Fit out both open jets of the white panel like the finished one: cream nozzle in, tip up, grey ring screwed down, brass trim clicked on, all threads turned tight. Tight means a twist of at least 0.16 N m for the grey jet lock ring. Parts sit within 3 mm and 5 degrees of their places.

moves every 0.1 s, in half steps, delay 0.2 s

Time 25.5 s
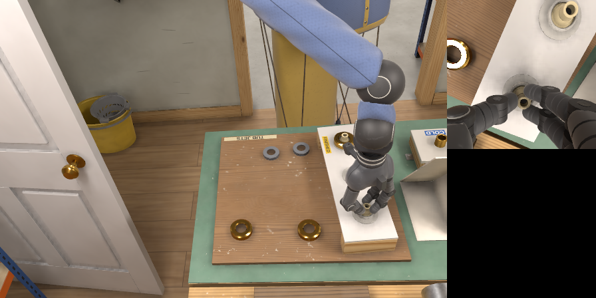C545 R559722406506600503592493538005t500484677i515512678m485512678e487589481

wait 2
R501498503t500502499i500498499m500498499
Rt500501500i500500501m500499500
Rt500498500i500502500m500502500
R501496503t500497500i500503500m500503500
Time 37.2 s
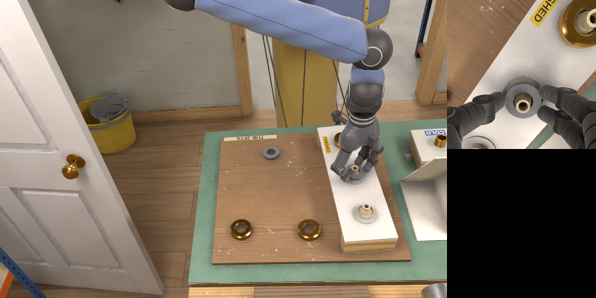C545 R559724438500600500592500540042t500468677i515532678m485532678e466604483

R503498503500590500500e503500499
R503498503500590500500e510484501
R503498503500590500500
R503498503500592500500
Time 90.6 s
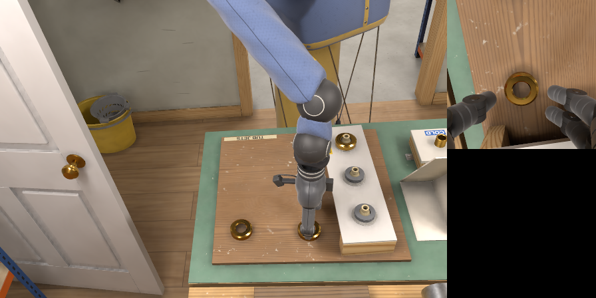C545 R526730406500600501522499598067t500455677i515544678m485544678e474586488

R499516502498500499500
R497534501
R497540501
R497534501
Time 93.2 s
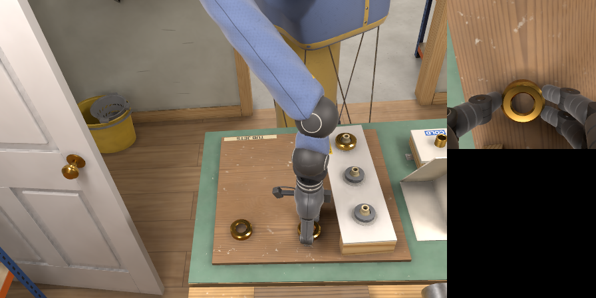C545 R525739406500600499524501597051t500463676i515536678m485537678e474591485

R509418511500532500500
R523410520500536500500
R535416533501536503500
R552432547501536503500
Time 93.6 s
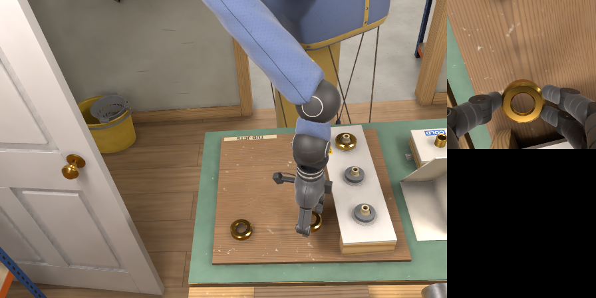C545 R527724408501600499545501589051t500463676i515536678m485537678e470584490

R564448555502536501500
R570464562502536501500e502496501
R570476566502536501500
R570486566502536501500
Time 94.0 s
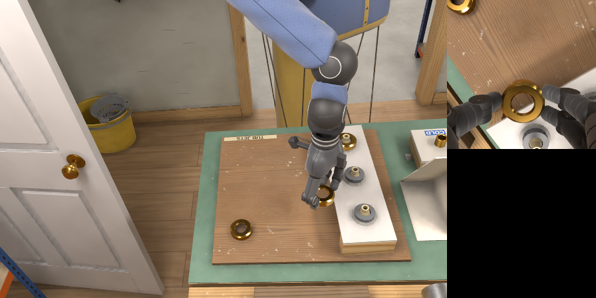C545 R537713417500600499565501576051t500463676i515536678m485537678e471579493

R572492567500536500500
R564496560501536498500
R553498550501534498500
R537500536503528499500
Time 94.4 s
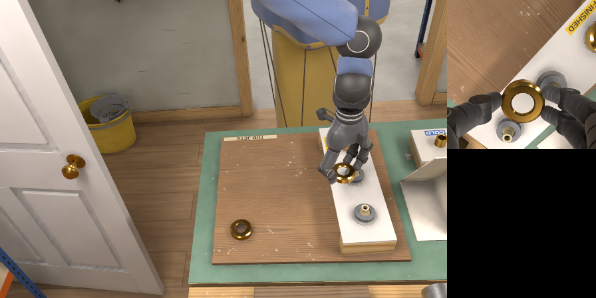C545 R553711431499600499583501556051t500463676i515536678m485537678e474578492

R525500525503520499500
R514498513501510498500
hold
hold
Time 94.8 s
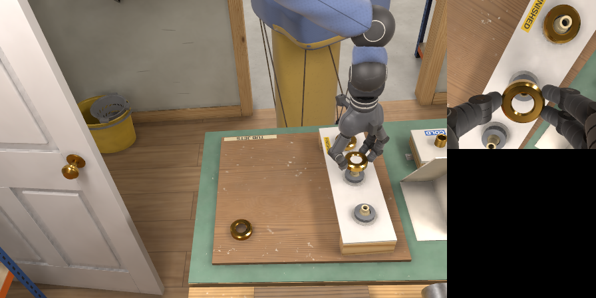C545 R560712437500600500592500539051t500463676i515536678m485537678e475579491

R499512502
R497526503
R497534501
R499532502
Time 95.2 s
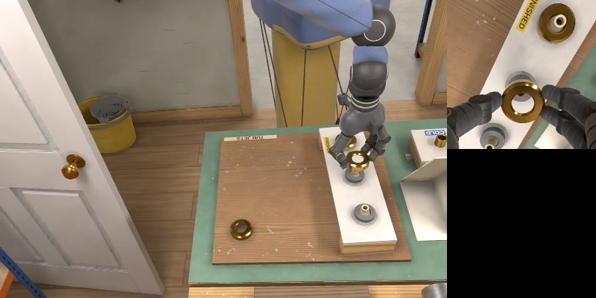C545 R560714437500600500592500539051t500463676i515536678m485537678e475580490

R501524503e503524484
R503518505e500520487
R501514503e501516490
R501512503e501516492
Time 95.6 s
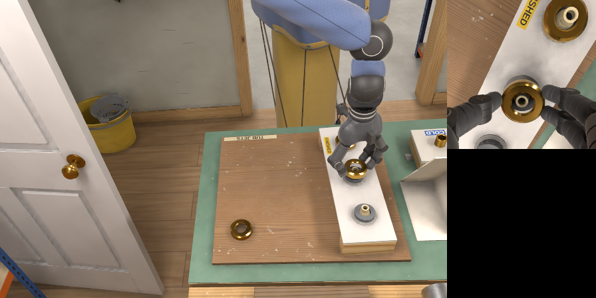C545 R560721437500600500592500539051t500463676i515536678m485537678e476584488

R501512503
R501512504
hold
hold
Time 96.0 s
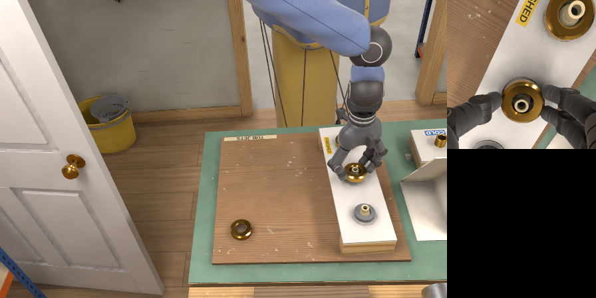C545 R559724437500600500592500539051t500463676i515536678m485537678e476586487

hold
Rt500511498i500492499m500492499
R501498503t500522494i500484496m500484497
R501502503t500533488i500475492m500475493
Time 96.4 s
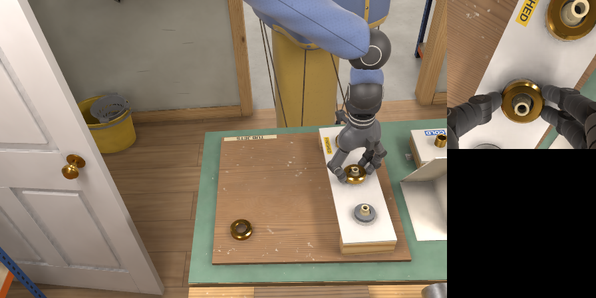C545 R559725437500600500592500539051t500463676i515535678m485537678e476586487

R501506503t500536486i500474491m500473492
R501510503i500474492m500473492
R501514503
R501518504
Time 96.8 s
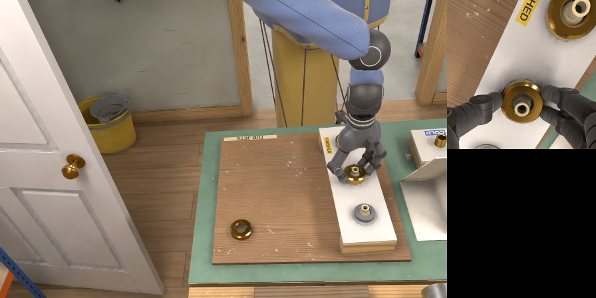C545 R559725437500600500592500539048t500464676i515534677m485536677e476586486

R501522504
R503520505
hold
hold
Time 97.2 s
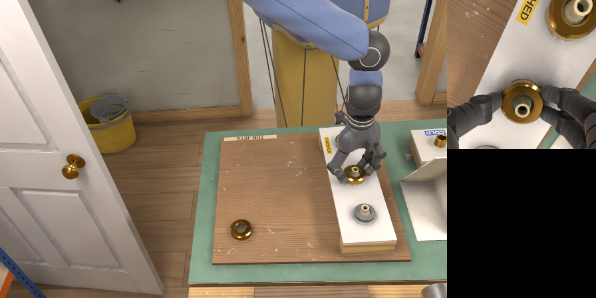C545 R559726437501600500592500539048t500464676i515533677m485535677e476587486

R501508504t500531490i500478495m500478495
R501498504t500526492i500482496m500481496
R501494504t500523494i500484497m500484497
R503490505499502502500t500521495i500486497m500485497
R503490505t500519495i500487497m500486497
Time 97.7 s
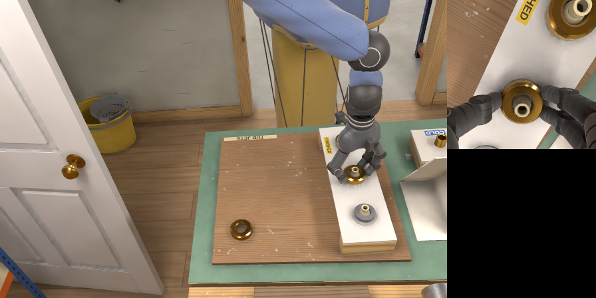C545 R559726437501600500592499539048t500464676i515534677m485535677e476586486

Rt500518495m500487497
Ri500488497
Rt500517496i500489498m500488498
R501496503500500500500
hold
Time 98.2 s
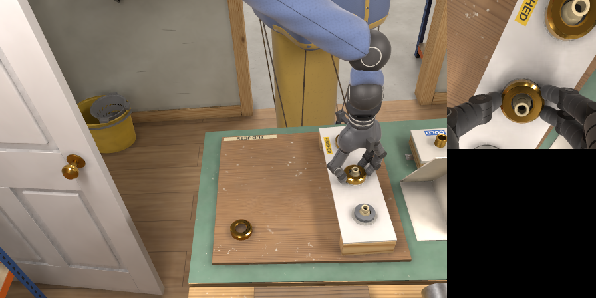C545 R559725437500600500592500538049t500463677i515534678m485536678e476586487

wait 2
Rt500514497i500490498m500490498
Rt500506499i500496499m500496499
R501494503t500499500i500501500m500501500
R501494503499500502500t500498500i500502500m500502500
Rt500497500i500503500m500503500
Rt500497500i500504500m500504500
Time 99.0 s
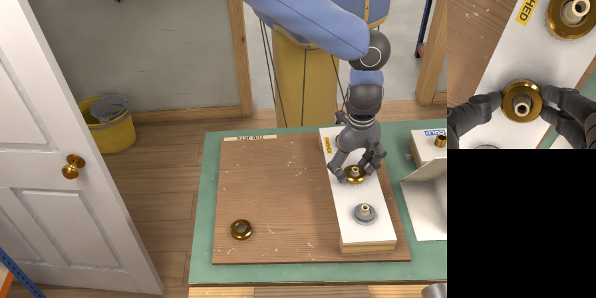C545 R559725437500600500592500539052t500462677i515536678m485537678e476586486

Rt500494500i500507500m500506500
hold
hold
Ri500502500
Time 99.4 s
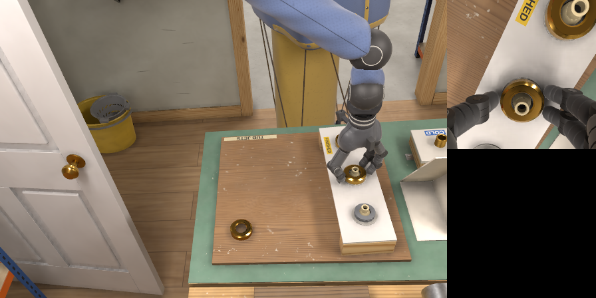C545 R559725437500600500592500539062t500457677i515541678m485542678e477585486

hold
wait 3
R499478504
R495456503
R479438495
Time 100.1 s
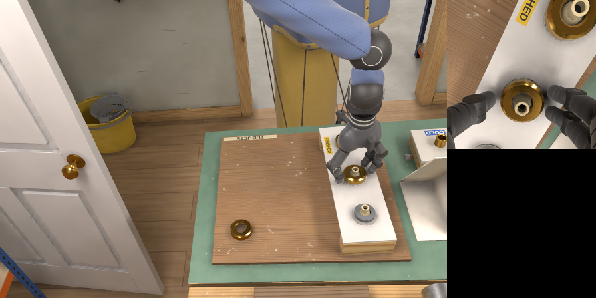C545 R559725437500600500592500539067t500455677i515544678m485544678e476585487

R456432487
R429450478
R410474474e442510527
R402492471
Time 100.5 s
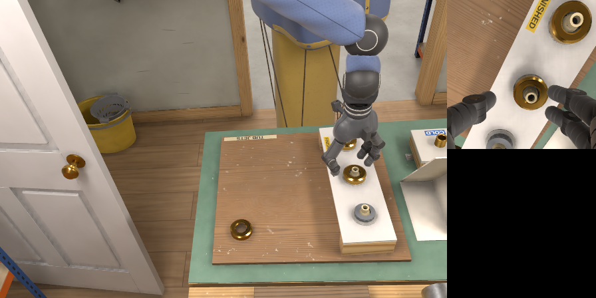C545 R552712435500600500592500539067t500455677i515544678m485544678e469580494

R401500469
R405504470
R404508472
R404518472
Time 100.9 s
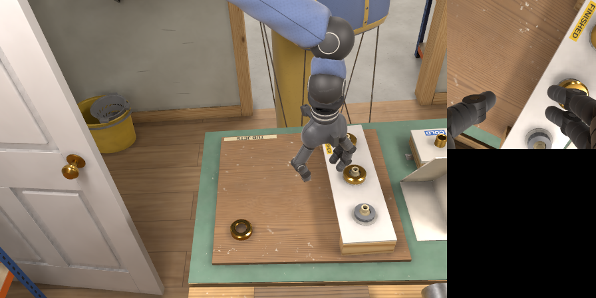C545 R531712427500600500592499539067t500455677i515544678m485544678e456583499

R404526472e457536509
R406532472
R408536473
R410538472
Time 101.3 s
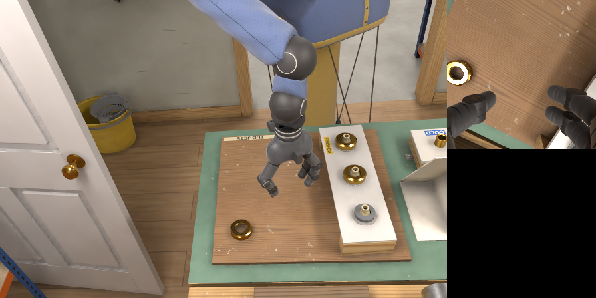C545 R510716421500600501592499539067t500455677i515544678m485544678e447589503

R414538473
R423534478
R434528482
R454520486
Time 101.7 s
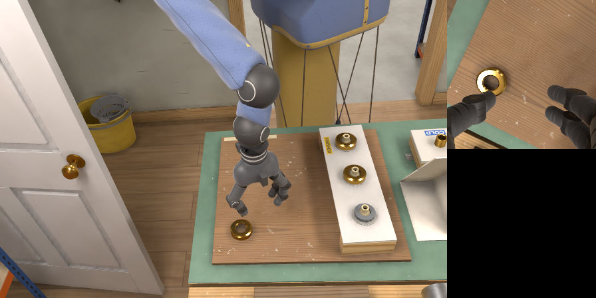C545 R490725414500600501592500539067t500455677i515544678m485544678e442595504

R468512494
R484502497
R496496501498500499500
hold
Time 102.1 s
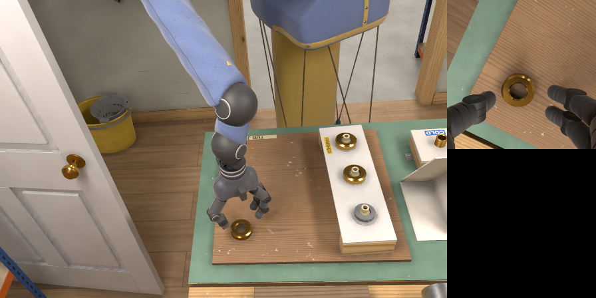C545 R481730411500600500592500539067t500455677i515544678m485544678e440598504

hold
R502518501
R502536501
R500542500
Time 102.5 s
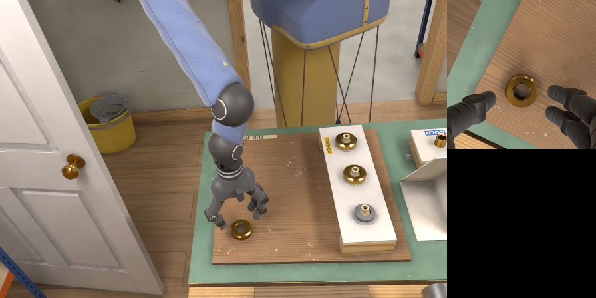C545 R481730411500600500592500539067t500455677i515544678m485544678e440598504

R501534503
R501524504
R501514504
hold
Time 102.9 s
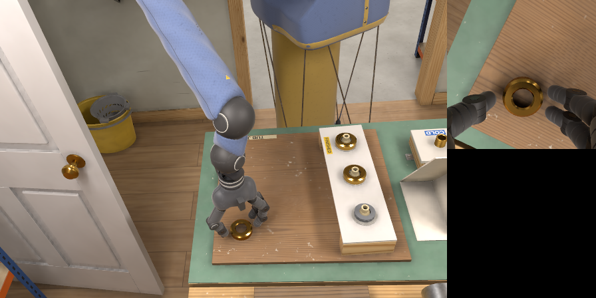C545 R480740411500600500592500539067t500455677i515544678m485544678e441602501

R501498503
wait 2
Rt500505500i500495500m500495500
hold
Rt500506500i500495500m500495500
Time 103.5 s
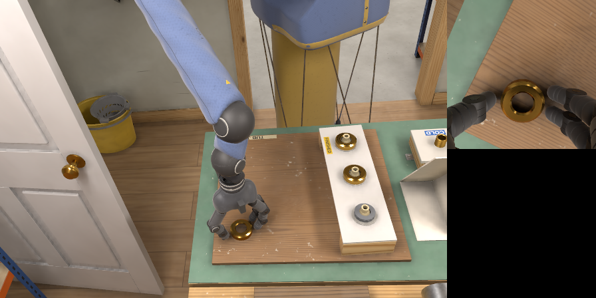C545 R480741411500600500592500539067t500455677i515543678m485544678e440602501

Rt500506500i500495500m500495500
Rt500506500i500495500m500495500
Rt500502499i500495500m500495500
Rt500502499i500499500m500499500
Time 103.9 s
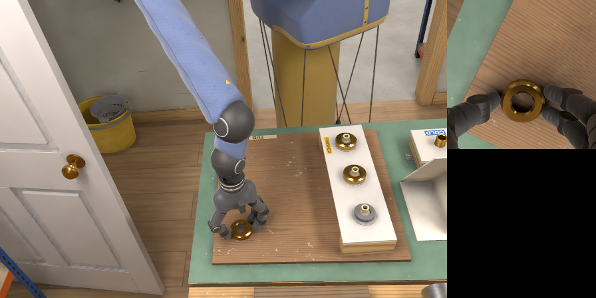C545 R480741411500600500592500539054t500462677i515537678m485538678e440602501

Rt500505498i500498499m500498499
Rt500509498i500496499m500496499
Rm500495499
Ri500495499m500494499
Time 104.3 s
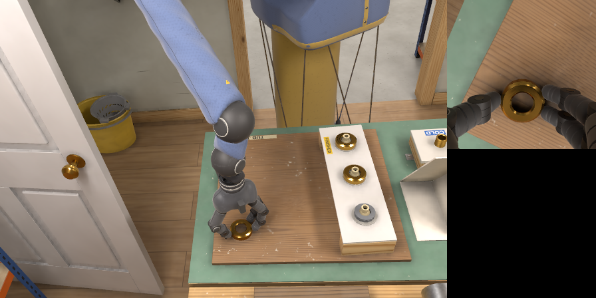C545 R480741411500600500592500539052t500463676i515536678m485538678e440602501

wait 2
R501476503
R503454503
R509426503499500502500e504478508
R520410503
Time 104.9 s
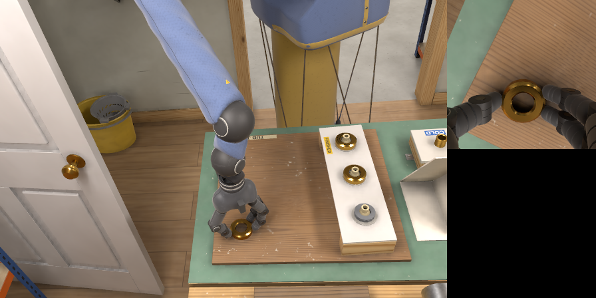C545 R480738410500600500592500539051t500463676i515536678m485538678e440600502

R545410498
R569422496
R588444496
R599460495
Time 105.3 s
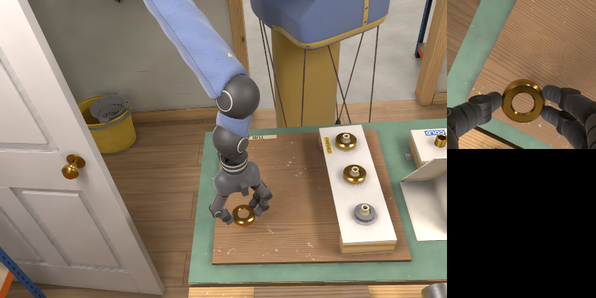C545 R489719410500600499592501539051t500463676i515536678m485538678e444592503

R602470497
R604474497
R607478496
R607484496e564498460
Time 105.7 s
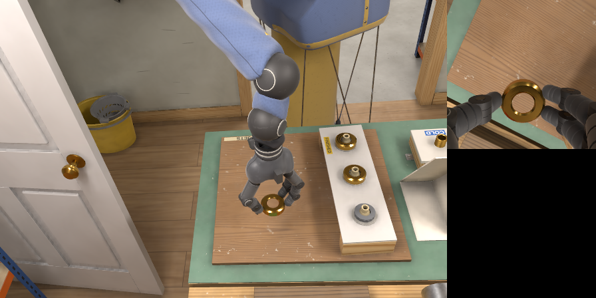C545 R508713409499600500592501539051t500463676i515536678m485538678e457585497

R608488494
R608494494
R607498496
R604500497
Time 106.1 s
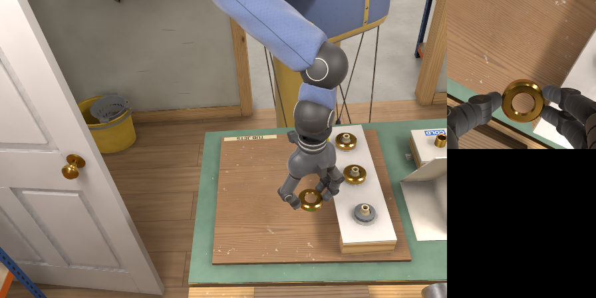C545 R531711407499600500592501539051t500463676i515536678m485538678e472583490

R592500497
R579498497
R558498498
R540496501
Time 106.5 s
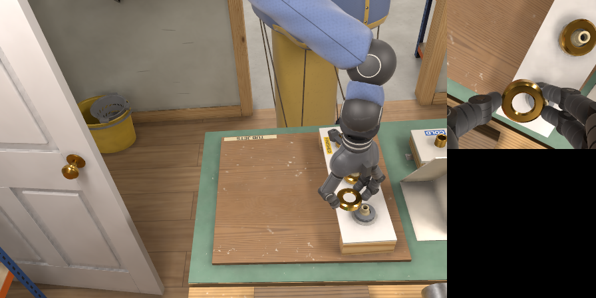C545 R552712406499600500592501539051t500463676i515536678m485538678e487583484

R518498502500502500500
hold
R501496503
hold
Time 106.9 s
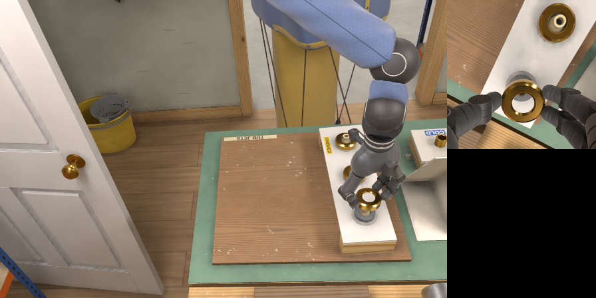C545 R560712406499600500593501538051t500463676i515536678m485538678e491583483

R501496503
R499508504
R495522503499500497500
R495532503e489530488
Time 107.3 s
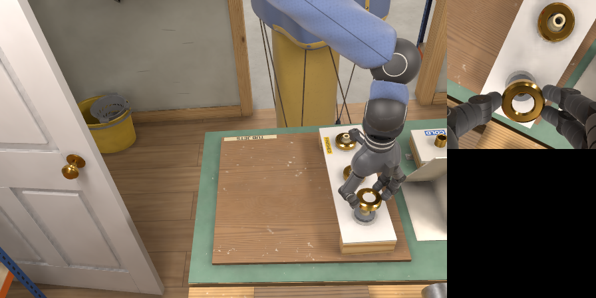C545 R560712406499600500593501538051t500463676i515536678m485538678e491583482

R499532504e494532485
R501526504
R503518503
R503512505
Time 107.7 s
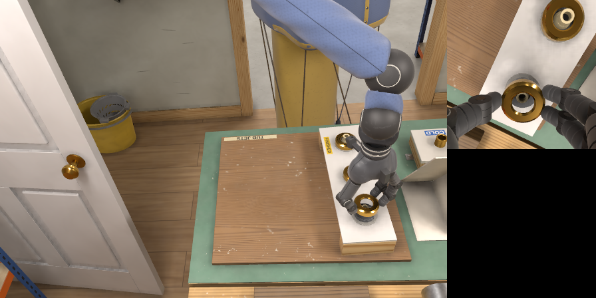C545 R559719406500600500593500538051t500463676i515536678m485538678e489588481

R501512504
R499512504
R501512503
hold
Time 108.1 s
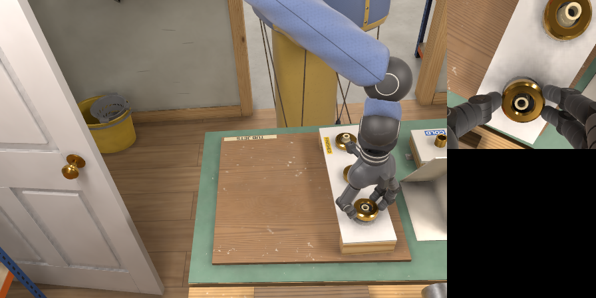C545 R559723406500600500593500538051t500463676i515536678m485538678e489590480

R501498503
hold
hold
Rt500515497i500488497m500487497
R501498503t500527492i500479494m500478494
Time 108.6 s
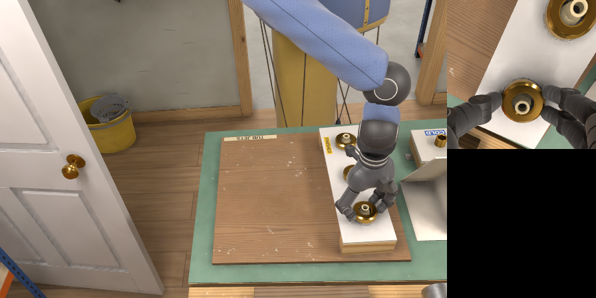C545 R559725406500600500593500538051t500463676i515536678m485537678e489590479

R501502503t500534488i500473492m500472492
R501506503t500534487
R501508503t500534487i500473492m500472492
R501512503
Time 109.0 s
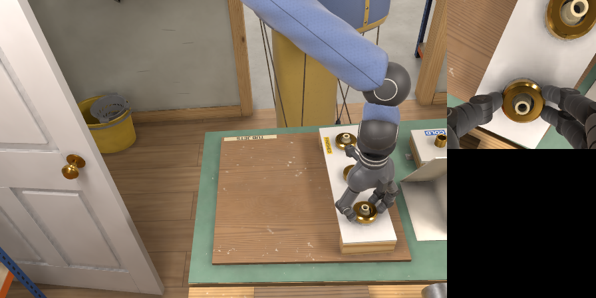C545 R559725406500600500593500538049t500464676i515535677m485536677e489590479

R501516503
R501520503
R501520504
Rt500535487i500474493m500474493
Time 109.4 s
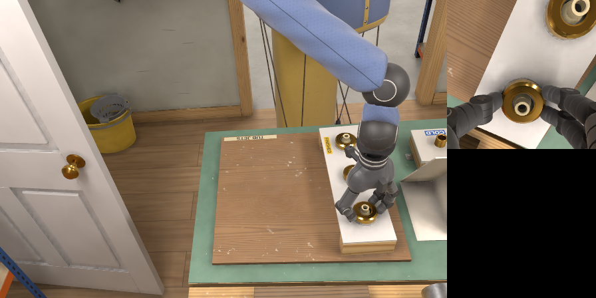C545 R559726406501600500593500538048t500464676i515534677m485536677e489591479

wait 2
R501508504t500530490i500478495m500478495
R501498504t500526492i500482496m500481496
R501494504t500523494i500484497m500484497
R503490505t500520494i500486497m500485497
